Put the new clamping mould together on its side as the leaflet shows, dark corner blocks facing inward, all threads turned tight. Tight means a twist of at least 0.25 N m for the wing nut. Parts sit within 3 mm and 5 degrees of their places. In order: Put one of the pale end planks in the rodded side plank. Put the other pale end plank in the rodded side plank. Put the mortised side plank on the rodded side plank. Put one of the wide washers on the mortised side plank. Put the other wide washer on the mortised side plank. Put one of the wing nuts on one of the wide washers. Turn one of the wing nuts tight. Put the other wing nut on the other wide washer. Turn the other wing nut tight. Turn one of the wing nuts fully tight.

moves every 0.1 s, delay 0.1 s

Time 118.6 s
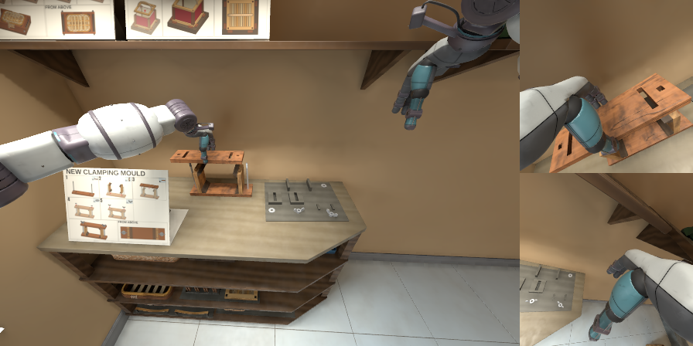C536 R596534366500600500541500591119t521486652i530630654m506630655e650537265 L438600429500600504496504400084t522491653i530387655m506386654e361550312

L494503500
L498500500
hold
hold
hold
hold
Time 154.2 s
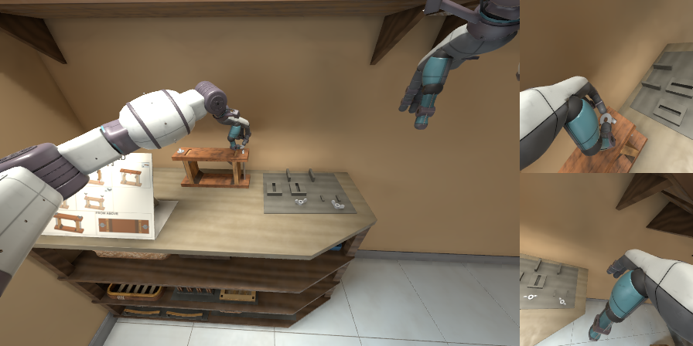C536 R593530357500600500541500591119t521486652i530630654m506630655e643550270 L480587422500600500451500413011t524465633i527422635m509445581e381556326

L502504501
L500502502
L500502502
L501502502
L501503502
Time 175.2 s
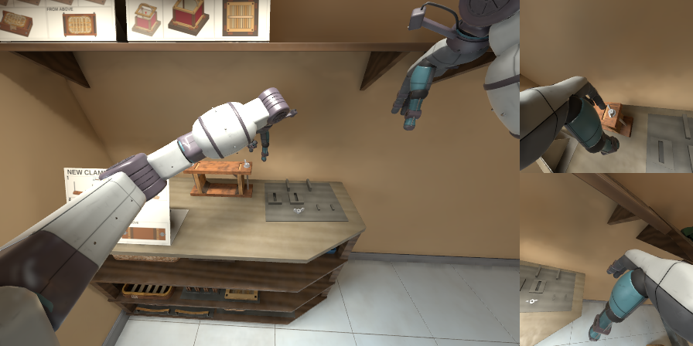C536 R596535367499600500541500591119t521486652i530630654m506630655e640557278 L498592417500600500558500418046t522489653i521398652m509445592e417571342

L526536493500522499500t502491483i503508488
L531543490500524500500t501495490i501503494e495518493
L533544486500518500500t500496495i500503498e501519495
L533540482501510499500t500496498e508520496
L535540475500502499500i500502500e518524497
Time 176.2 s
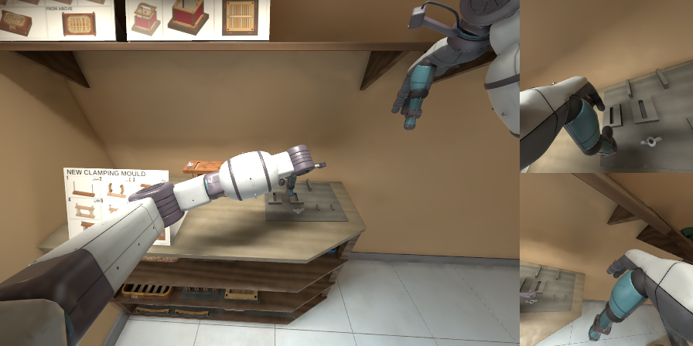C536 R596534367499600500541500591119t521486652i530630654m506630655e640557278 L530631397500600500534500406023t524473633i525412635m509445592e430592337

L532538487500482500500i500499500e548522491
L525532494500483500500e542517492
L516522499500488500500
L510513500500493500500
L504505500501496500500
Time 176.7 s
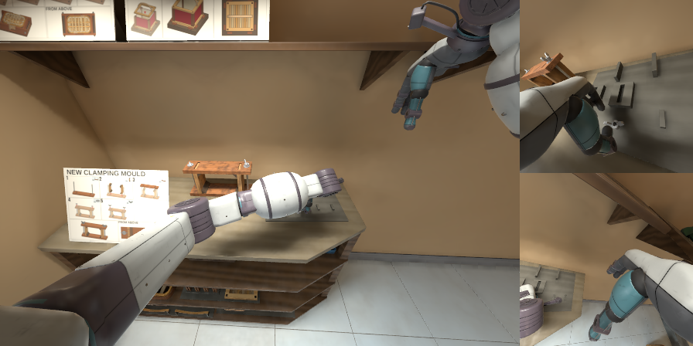C536 R596535366499600500541500591119t521486652i530630654m506630655e640557278 L545648391501600500559499419023t524472633i525411635m509445592e451602333

L501502500
hold
hold
hold
hold
hold
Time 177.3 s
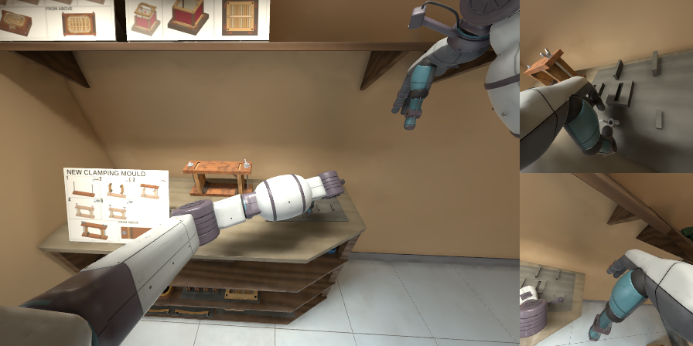C536 R596534366499600500541500591119t521486652i530630654m506630655e640557278 L547650391501600500562500421023t524472633i525411635m509445592e454603333

L501504500t500496500i500503500
L501509500499500501500t500495500i500505500
L501514500i501505500
L501514500i501505500
L501513499t500499500i501505500
L500509500t500498500i500505500
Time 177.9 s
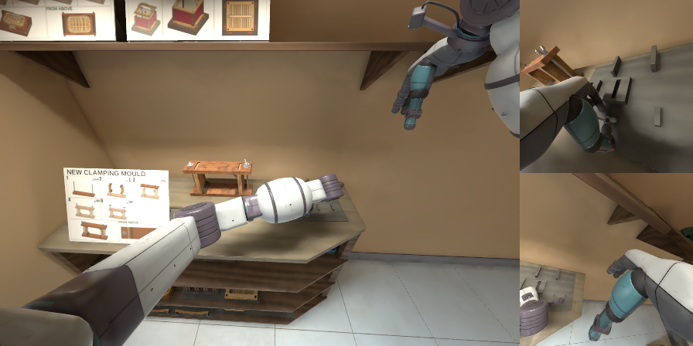C536 R596534366499600500541500591119t521486652i530630654m506630655e640557278 L547655391500600499562500421015t524467633i526417635m509445592e455604332

L500505500t500497500i500505500
L500502500t500497500i500505500
L500501500t500497500i501505500
Lt500497500i501505500
Lt500496500i501505500
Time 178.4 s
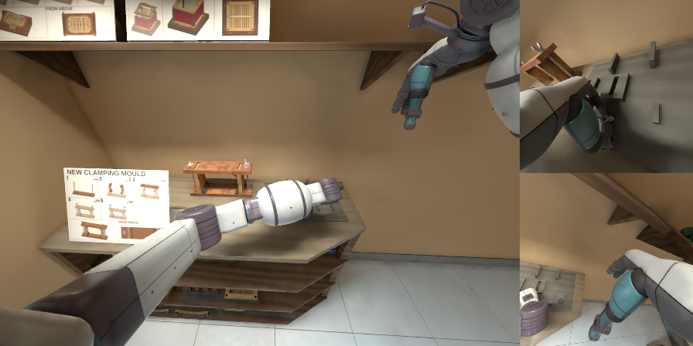C536 R596534366499600500541500591119t521486652i530630654m506630655e640557278 L547657391500600499562500421008t524464634i527425635m509445592e455606331

Lt500501500i500501500
Lt500498498i500502498m500500499
L500501500t501494497i501505497m500501496
Lt501492496i501507496
Lm500500496
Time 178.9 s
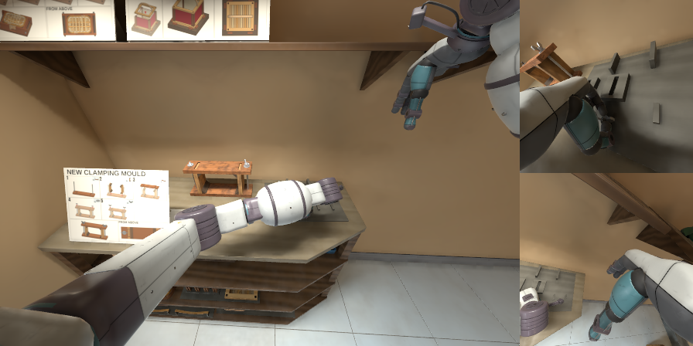C536 R596534366499600500541500591119t521486652i530630654m506630655e640557278 L547657391500600500562500421005t524462633i527427635m509446591e455606331

Lt500492497i501509496m500500496
Lm500500496
L500498500m500500496
L499489500m500500496
L496477500500501500500e493489507
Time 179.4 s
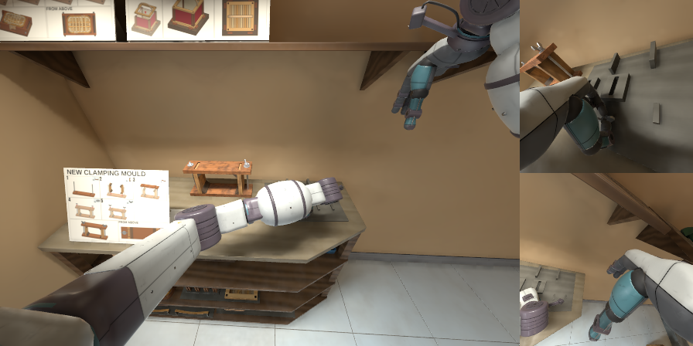C536 R596534366499600500541500591119t521486652i530630654m506630655e640557278 L547657391500600500562500421004t525462633i527427636m509446584e455606331

L487462502500502500500m500500497e483483510
L476454503500503500500e473481511
L464451504500504500500m500499498e462481510
L456454505499506500500e454481509
L450457506499507500500e448481506
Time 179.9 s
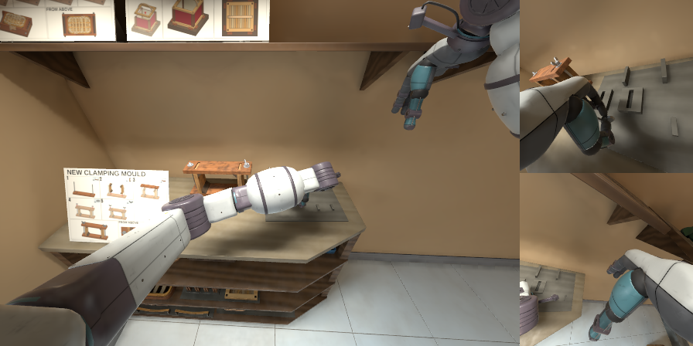C536 R596535367499600500541500591119t521486652i530630654m506630655e640557278 L538639392500600500558500419005t525462633i527428636m509446580e445598336

L447461507499508500500e445481502
L444465508500509500500e442481498
L442468509500510500500e439481494
L441473509499511500500e437481490
L440475510499513500500e437480485
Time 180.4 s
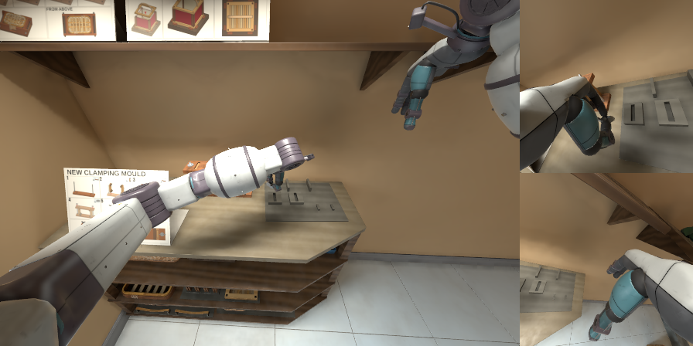C536 R596535367499600500541500591119t521486652i530630654m506630655e640557278 L511619396500600501545500411005t525462633i527428636m509445579e415589336

L438479512500515500500e435480479
L438481513500516500500e435480475
L437486514499518500500e438480471
L438487516500520500500e441480467
L438490520500522499500e445480465
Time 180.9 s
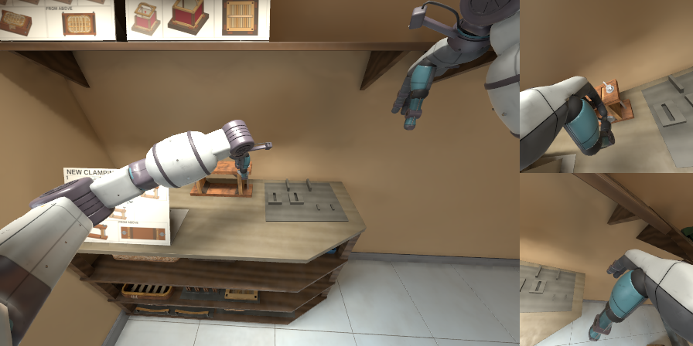C536 R596534366499600500541500591119t521486652i530630654m506630655e640557278 L479609402499600500519500402005t525462633i527428636m509445579e383578325

L439494522500523499500e452481465
L439496526500524499500e460482468
L440496529500525499500e468482473
L441500531500526499500
L443500533500526499500
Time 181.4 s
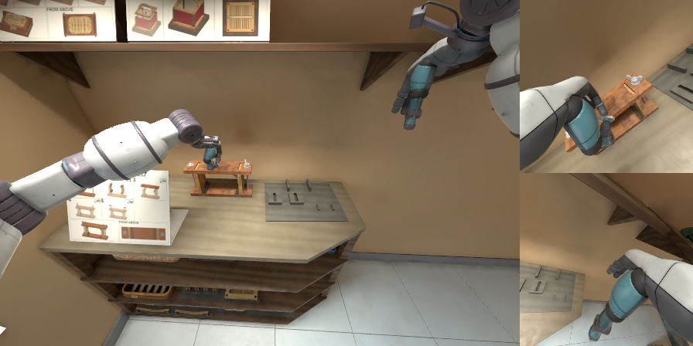C536 R596535367499600500541500591119t521486652i530630654m506630655e640557278 L448606414499600500477500403005t525462633i527427636m509445579e360568309

L445502533500525499500
L448505530500524499500
L455506524501521499500
L465506518501517500500
L477505511501511501500
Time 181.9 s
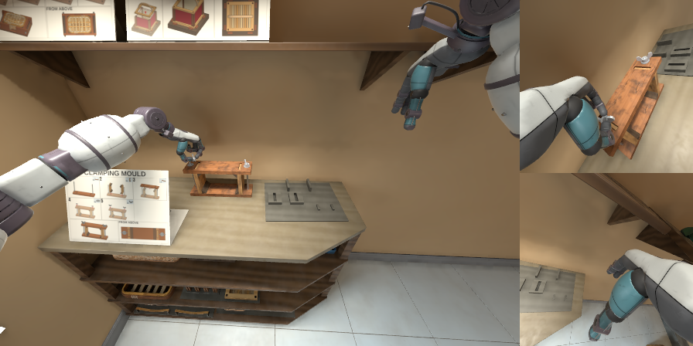C536 R596534367499600500541500591119t521486652i530630654m506630655e640557278 L420606429501600500438501421005t525462633i527427636m509445579e358567307

L487503506500507501500
Lt500493498i502510495m500499499
L499500501
hold
hold
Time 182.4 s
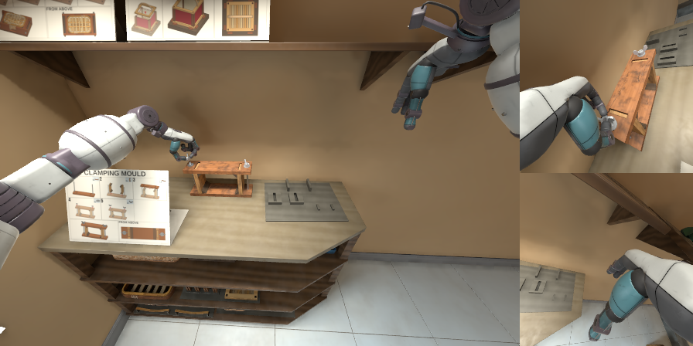C536 R596534367499600500541500591119t521486652i530630654m506630655e640557278 L413608432501600500430501429005t525462633i527428636m509444578e360568309

hold
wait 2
L500503501500501499500
L500507502501501497500
L501509502501500497500
L501508502
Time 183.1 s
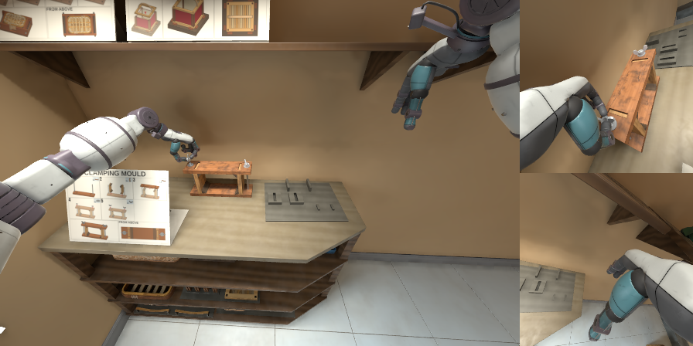C536 R596535367499600500541500591119t521486652i530630654m506630655e640557278 L414610433503600501429503430005t525462633i527428636m509444578e361569309

L501505502
L501504502
L500503502
L500503502
L500503501
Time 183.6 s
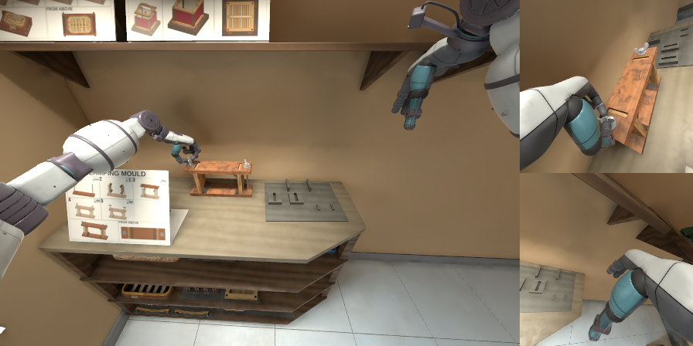C536 R596534367499600500541500591119t521486652i530630654m506630655e640557278 L414612434504600501429503429005t525462633i527428636m509444578e361570309

L500503501
L500503500
L500503499
L500503499
L500502500
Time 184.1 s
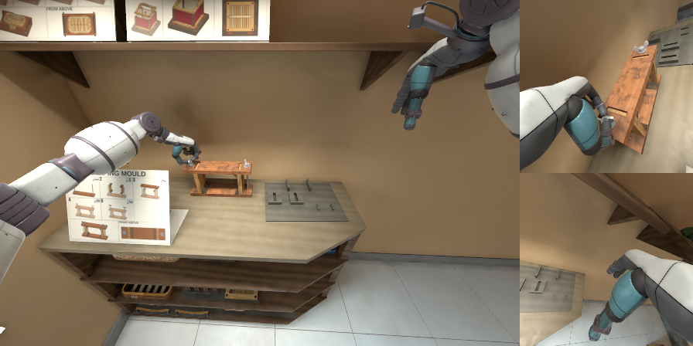C536 R596534367499600500541500591119t521486652i530630654m506630655e640557278 L414614434503600501429503429005t525462633i527428636m509444578e362571310

L500501500
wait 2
L500502500t500496499i501505497
Lt500499500i500501500
L500501500t500501500i500499500
L500500500
L500496499t500502500i500499500e498494500
L500491499500500501500t500502500i500498500
L498487498500500502500t500505500i499495500m500500501
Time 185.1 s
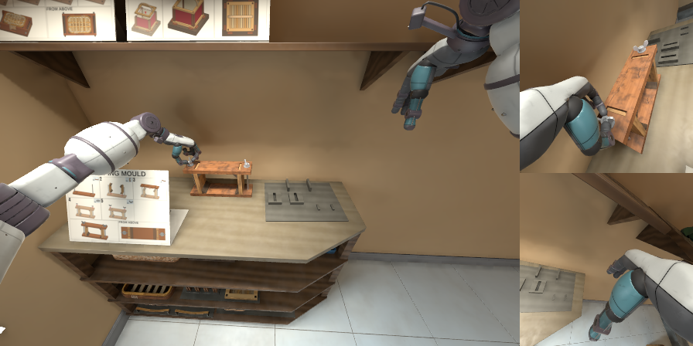C536 R596535367499600500541500591119t521486652i530630654m506630655e640557278 L414614434503600501429503429007t524463633i527427636m509444578e361570309

L497488496499500502500t500507500i499489499m500501506
L495490495t500509501i498488499m500501507
L493493494499500501500t500509502i499488500m500500507
L492497493t497510508i498489503m500500507
L493498493t496510513i498492507m499500506
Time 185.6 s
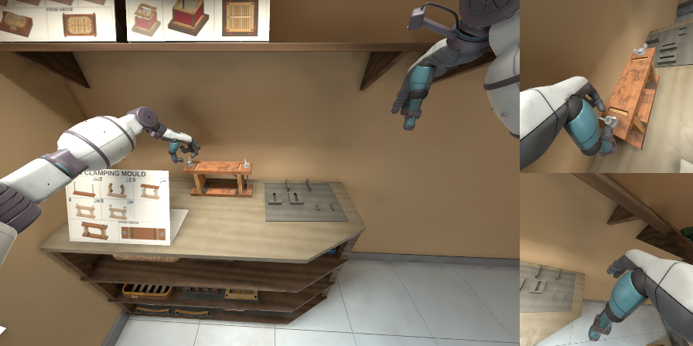C536 R596535367499600500541500591119t521486652i530630654m506630655e640557278 L412609432501600500429501429025t524474634i525413635m509445585e360568309

L495500494t498509514i498493511m499501505
Lt500508511i498493515
Lt502507506i498491511
L500500500t502503503
Lt501500501
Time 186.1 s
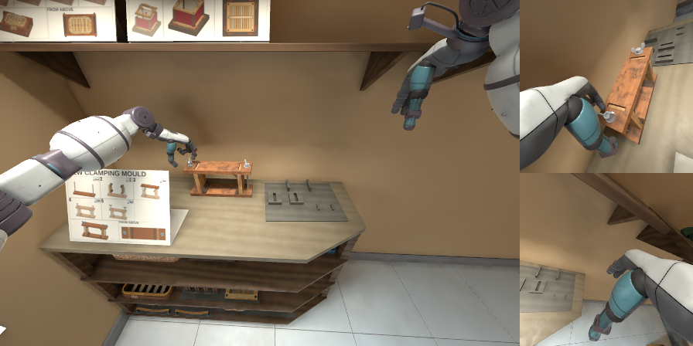C536 R596535367499600500541500591119t521486652i530630654m506630655e640557278 L410608430500600500429500429047t522489652i521397653m508446592e358567307

hold
Lt499500500
hold
Lt499501500
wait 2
L507501490500497500500
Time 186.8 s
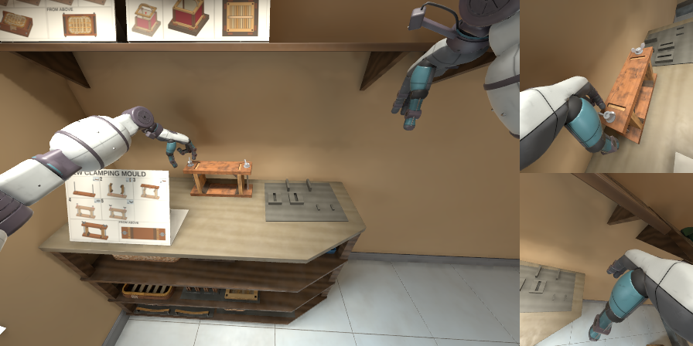C536 R596535367499600500541500591119t521486652i530630654m506630655e640557278 L410608430500600500429500429048t522490653i521395654m508446592e358567306

L512501480500494500500
L504501469501492500500
L490500466500490500500
L474500478500489500500
L467500496500489499500
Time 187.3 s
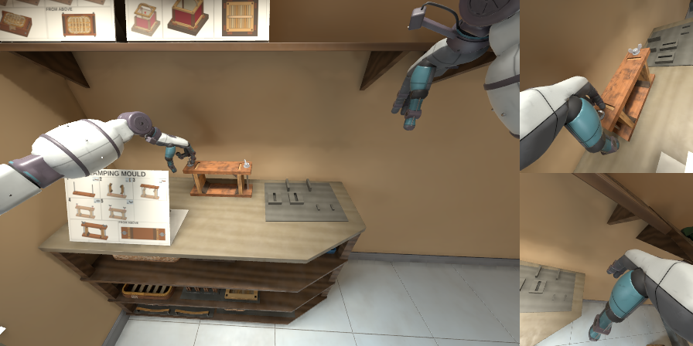C536 R596535367499600500541500591119t521486652i530630654m506630655e640557278 L411609419500600500438500422049t522490653i521395654m508446592e349564296

L473501517500490499500
R500501502 L487502531499490500500i500502501
L510502534499489500500e519508526
L528501527500489500500i500498500
L539500507501489501500
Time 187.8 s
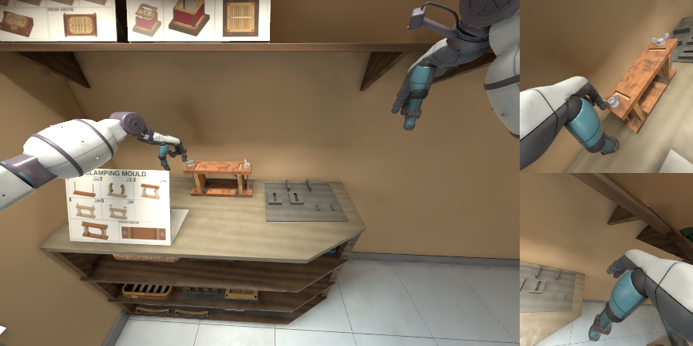C536 R596534367500600500541500591119t521486652i530630654m506630655e641557278 L402609426501600499453500412047t521490653i522397655m508446592e350564298

L540498488501489501500i500496500
L527499470501489501500i500497500
L510500462500490500500
L488500467500490500500
L473501481500490500500
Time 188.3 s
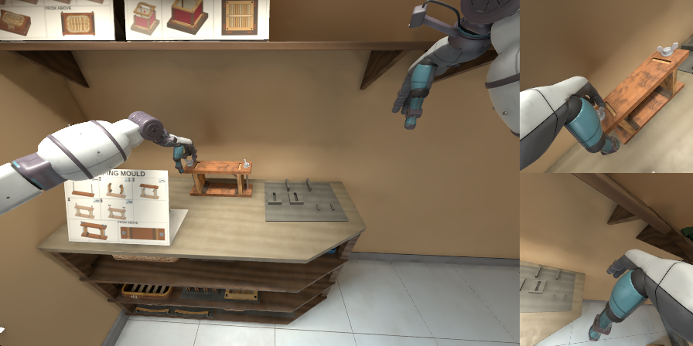C536 R596534366499600500541500591119t521486652i530630654m506630655e640556278 L416608419500600500472500404051t522490653i521391655m508446592e349563296

L469501502499490500500i500504500
L475501521499490499500i500504500
L493501534499489499500i499502500e517509523
L512501536500489500500e525512532
L532501524500489501500e526513531
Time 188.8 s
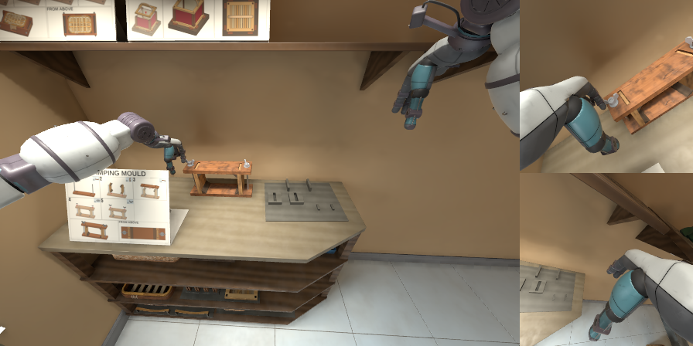C536 R596534366499600500541500591119t521486652i530630654m506630655e640557278 L406609422501600500490500401048t521490653i522397655m508446592e348562295

L541501507500489501500i500497500e521511524
L538500486501489501500
L527499470501490501500i500498500
L506499464500490501500
L486500469500490500500i501502500
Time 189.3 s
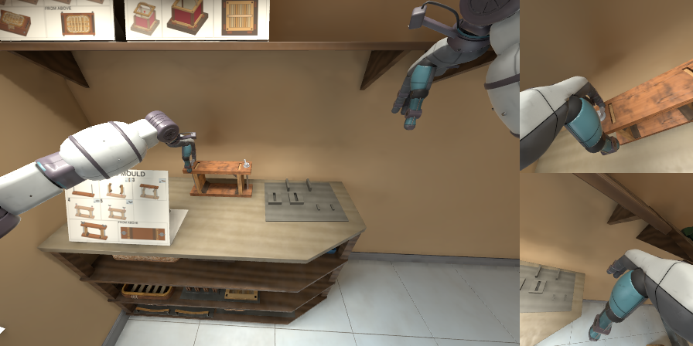C536 R596535366499600500541500591119t521486652i530630654m506630655e640556277 L421609422501600500510500400050t522490653i521392655m508446592e354566302

L471500487500490500500i501504500
L468501506499490500500i500504500
L478501527499489500500
L495501538499489500500e523509528
L518502536499489500500
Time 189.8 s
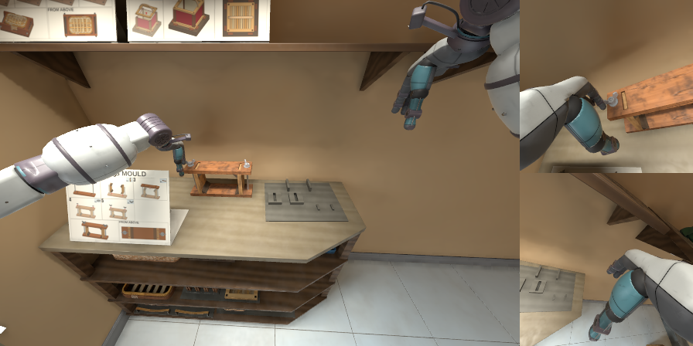C536 R596534367499600500541500591119t521486652i530630654m506630655e641557278 L410609419501600500528500404048t521490653i522397655m508446592e351565299

L535501525500489501500i500497500
L542500504501490501500
L538499484501490501500i500498500
L521499470500490501500
L503500466500490500500i501502500
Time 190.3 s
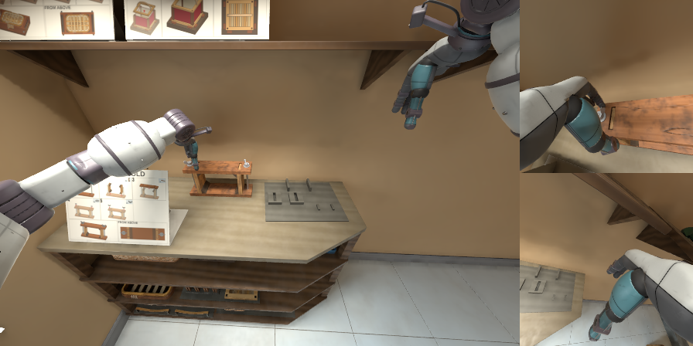C536 R596534366499600500541500591119t521486652i530630654m506630655e640556277 L424609426501600500546500411050t522490653i521392654m508446593e363570311

L482500475500490500500i501504500e485493486
L470501490499489500500
L469501512499489500500i499502500
L479502529499489500500
L500502539499489500500i499498500
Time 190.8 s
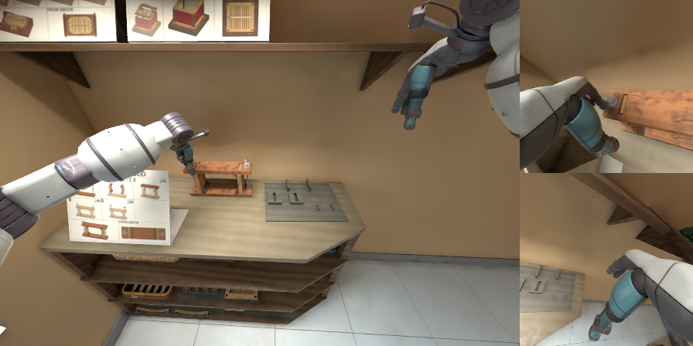C536 R596534367499600500541500591119t521486652i530630654m506630655e640557278 L416610419501600501562500421048t521490653i522397655m508446593e360570308

L520501537500489500500i499497500
L536501522500490501500i500497500e539506532
L541499503500490501500e531504524
L532498484501491501500i501500500
L518499474501491501500
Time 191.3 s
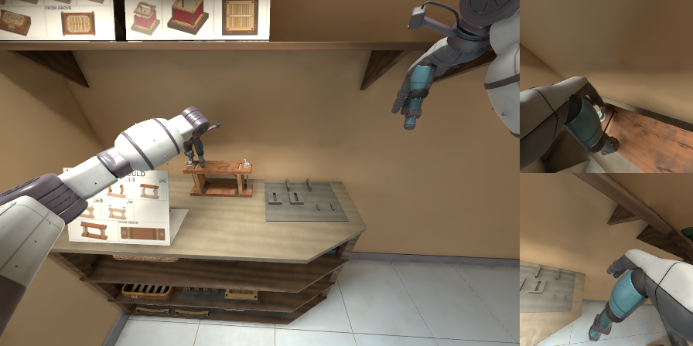C536 R596534366499600500541500591119t521486652i530630654m506630655e640556277 L425610431501600499576499435050t522490653i520392654m508446593e376573321

L502500474500492500500
L494500482499494500500i500504500
L493500491499496500500
L497500497i499502500
Li499500500
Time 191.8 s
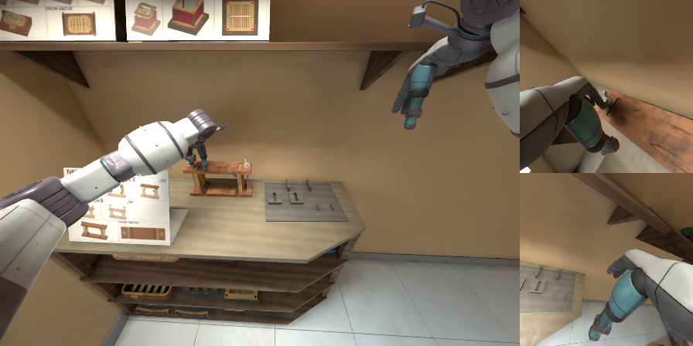C536 R596534366499600500541500591119t521486652i530630654m506630655e640556278 L428610421501600500583500444049t521490653i522395654m508446593e375575320

hold
Lt500499500i499502497
L498495501t500497497i500505491
L497491502t501493491i502507486
L493490505t502490484i503508485
